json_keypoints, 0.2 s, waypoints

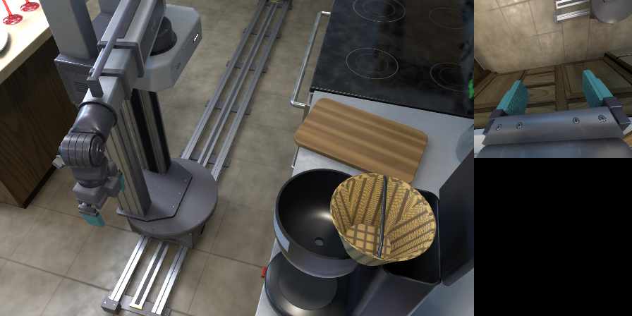R 164 -537 80, 0 0 -100, 0 100 0, 94. Camera 605 -955 855, -18 62 -76, 96 28 -1
{"arm": {"points": [163.7, -537.1, 200.5, 163.7, -594.1, 80.5, 163.7, -480.1, 80.5]}}

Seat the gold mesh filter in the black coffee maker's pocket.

{"arm": {"points": [163.7, -537.1, 241.9, 163.7, -594.1, 121.9, 163.6, -480.1, 121.9]}}
